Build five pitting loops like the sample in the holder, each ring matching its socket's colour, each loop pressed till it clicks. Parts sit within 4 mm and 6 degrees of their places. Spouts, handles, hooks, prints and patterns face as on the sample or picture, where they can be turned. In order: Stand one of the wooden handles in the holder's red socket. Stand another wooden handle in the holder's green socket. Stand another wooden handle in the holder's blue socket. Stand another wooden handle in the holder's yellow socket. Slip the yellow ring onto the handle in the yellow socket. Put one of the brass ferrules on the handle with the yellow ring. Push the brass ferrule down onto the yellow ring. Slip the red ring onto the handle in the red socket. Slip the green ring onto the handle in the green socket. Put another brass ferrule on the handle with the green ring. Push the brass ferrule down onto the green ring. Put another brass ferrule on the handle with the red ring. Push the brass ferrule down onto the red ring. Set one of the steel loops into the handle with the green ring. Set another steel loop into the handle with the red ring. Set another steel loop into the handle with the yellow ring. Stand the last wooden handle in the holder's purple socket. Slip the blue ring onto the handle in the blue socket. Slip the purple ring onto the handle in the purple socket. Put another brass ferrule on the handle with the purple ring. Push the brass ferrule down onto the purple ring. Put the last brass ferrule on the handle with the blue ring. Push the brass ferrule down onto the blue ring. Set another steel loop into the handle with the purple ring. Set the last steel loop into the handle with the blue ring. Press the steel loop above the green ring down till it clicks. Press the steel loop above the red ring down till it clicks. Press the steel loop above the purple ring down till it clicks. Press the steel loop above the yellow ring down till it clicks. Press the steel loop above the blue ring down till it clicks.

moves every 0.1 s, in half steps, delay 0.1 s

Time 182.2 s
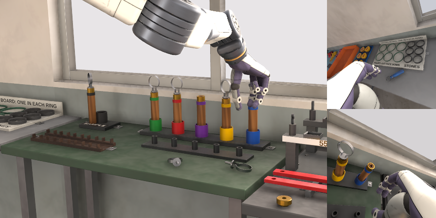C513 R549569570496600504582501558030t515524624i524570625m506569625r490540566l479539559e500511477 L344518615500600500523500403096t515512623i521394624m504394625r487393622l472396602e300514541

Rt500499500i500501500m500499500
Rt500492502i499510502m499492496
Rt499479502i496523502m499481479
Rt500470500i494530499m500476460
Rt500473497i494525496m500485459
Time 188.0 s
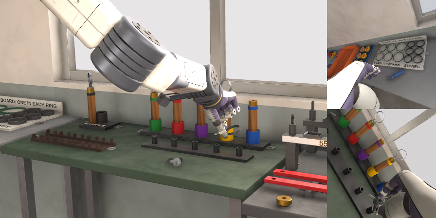C513 R534584568537590523514470594002t515534624i516558626m506544568r490541560l479540555e484524461 L344518615500600500523500403096t515512623i521394624m504394625r487393622l472396602e300514541

R485480539508480467500
R485480541508480465500
R485480541508478465500
R487480540508478467500
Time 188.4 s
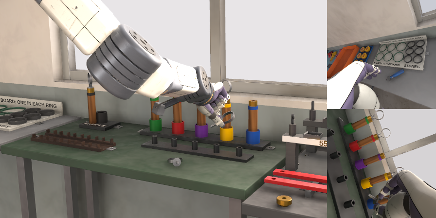C513 R532580576553578534492464593002t515534624i516558626m506544568r490541560l479540555e481527464 L344518615500600500523500403096t515512623i521394624m504394625r487393622l472396602e300514541

R487480540508478467500t502504500
R489480540508478467500
R487480540508478465500
R487482540508478465500
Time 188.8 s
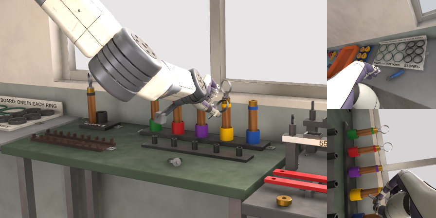C513 R530575585563562547469464588002t516533625i516558626m506544568r490541560l479540555e482528467 L344518615500600500523500403096t515512623i521394624m504394625r487393622l472396602e300514541

R487482540508478467500t500505498i501497499
R490480542508478467500
R489482540508478467500
R490482542508478465500
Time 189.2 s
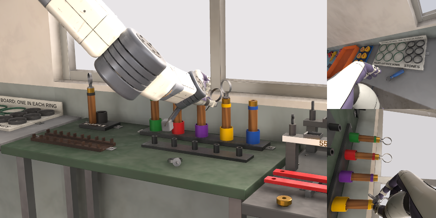C513 R528570593567543560449469580002t516534624i516559626m506544568r490541560l479540555e484529472 L344518615500600500523500403096t515512623i521394624m504394625r487393622l472396602e300514541

R491484539506478466500
R492482541506478468500
R492484541506478468500
R492484541508478467500
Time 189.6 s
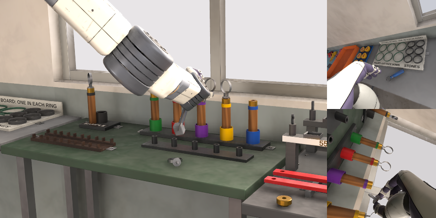C513 R526566602565524572431480569002t516534624i516559626m506544568r490541560l479540555e487528479 L344518615500600500523500403096t515512623i521394624m504394625r487393622l472396602e300514541

R491486539506480468500
R493488537505482472500
R494494532504484476500
R494504524504488483500
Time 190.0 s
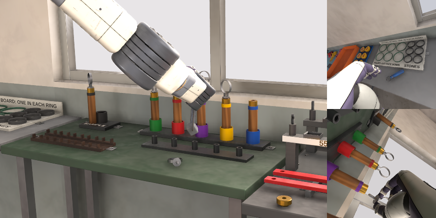C513 R524562611558507581419494558002t516534624i516559626m506544568r490541560l479540555e490527487 L344518615500600500523500403096t515512623i521394624m504394625r487393622l472396602e300514541

R496506516501492489500
hold
R500500502
R500500500500500500500
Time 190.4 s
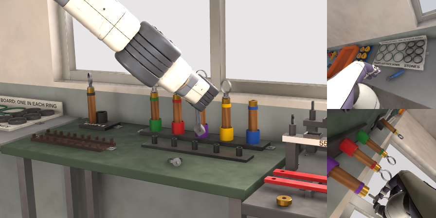C513 R523563614553501585415500553002t516534624i516559626m506544568r490541560l479540555e491527491 L344518616500600500523500403096t515512623i521394624m504394625r487393622l472396602e300514541

R500500500
hold
R500506498501498498500
R499510496
R499512496501498498500
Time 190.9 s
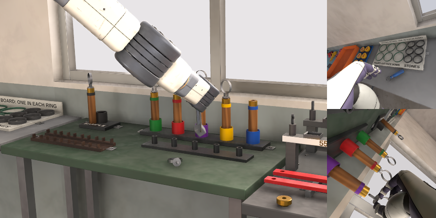C513 R523564614552500585415501552002t516534624i516559626m506544568r490541560l479540555e491527492 L344518615500600500523500403096t515512623i521394624m504394625r487393622l472396602e300514541

R500512500502498500500
R500512500
R500514500
R500512500
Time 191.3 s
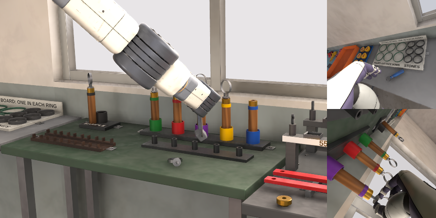C513 R523566614551499586414501551002t516534624i516559626m506544568r490541560l479540555e490528493 L344518615500600500523500403096t515512623i521394624m504394625r487393622l472396602e300514541

R500512500
R500512500
R500512500t500502500i500497499
R500508500t500501500i500499500
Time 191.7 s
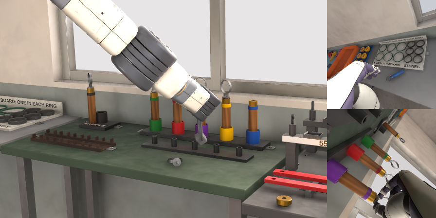C513 R523569614551499586414501551002t516534624i516559626m506544568r490541560l479540555e489529494 L344518615500600500523500403096t515512623i521394624m504394625r487393622l472396602e300514541

R500504500t500499500i500502500
Rt500497500i500504500
Rt500493500i500508500m500500501r500500501
R500502500t500492500i499509500m500500502r500500502l500500502
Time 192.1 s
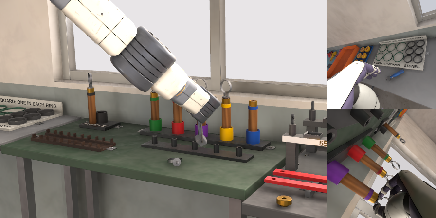C513 R523569614551498586414501551006t516532624i516562626m506544568r490541561l479540555e488530495 L344518615500600500523500403096t515512623i521394624m504394625r487393622l472396602e300514541

Rt500495500i499506500r500499503l500499503
Ri499502500m500500502r500499503
Ri500499500m500500502r500500502l500499502
R495498489498502500500i500499500m500500502r500500502l500500502
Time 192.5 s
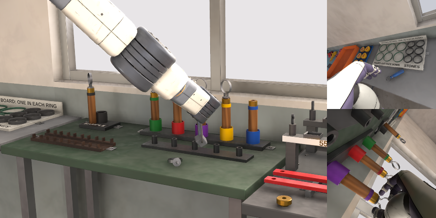C513 R523570614551499586414501551016t515526624i515569626m506544570r490540564l479539558e488530495 L344518615500600500523500403096t515512623i521394624m504394625r487393622l472396602e300514541

R489498474497504503500t500501500i500498500m500500504
R493494465492508508500m500500502
R505490464485514514500m500500502
R519484470480520517500
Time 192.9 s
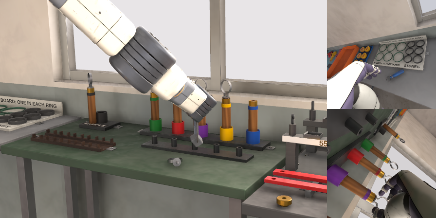C513 R522569609555504583416500555014t516526624i515567626m506544573r490540565l478539559e488529489 L344518616500600500523500403096t515512623i521394624m504394625r487393622l472396602e300514541

R532482478476524520500
R537482483477524522500
R540484486477524522500
R538488488478524520500
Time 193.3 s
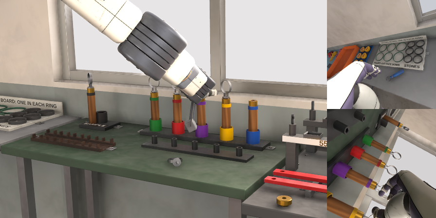C513 R528567604565525572426498568014t516526624i515567626m507544574r490540565l478539559e493522481 L344518615500600500523500403096t515512623i521394624m504394625r487393622l472396602e300514541

R534492489480522517500
R527502491485516514500
R517510494488510509500
R510514498493506506500
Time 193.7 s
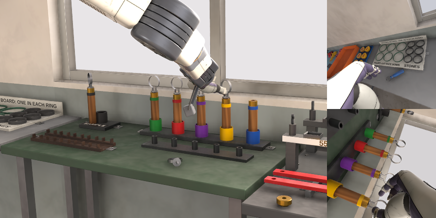C513 R535566601570541558436499577014t516526624i515567626m507544574r490540565l478539559e499514482 L344518615500600500523500403096t515512623i521394624m504394625r487393622l472396602e300514541

R504506499
hold
hold
R511504510498502500500
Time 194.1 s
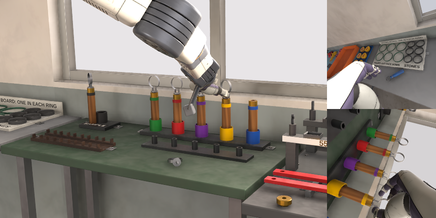C513 R535568601570544556438500578014t516526624i515567626m507544574r490540565l478539559e500513482 L344518615500600500523500403096t515512623i521394624m504394625r487393622l472396602e300514541

R519506518
R519506518
R513504511
R507502504
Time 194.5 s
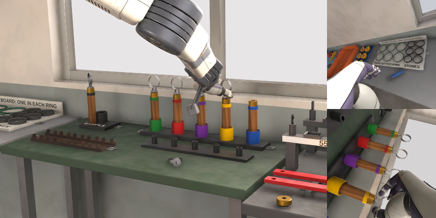C513 R539569604571545555438500579014t516526624i515567626m507544574r490540565l478539559e501512486 L344518616500600500523500403096t515512623i521394624m504394625r487393622l472396602e300514541

hold
R500500502
R500500502
Rt499505500i500494500
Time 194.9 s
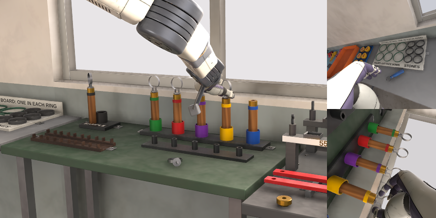C513 R539569604571545555438500579014t516526624i515567626m507544574r490540565l478539559e501512487 L344518615500600500523500403096t515512623i521394624m504394625r487393622l472396602e300514541

hold
Ri500493500
Rt500504500i500493500
Rt500504500i501493500
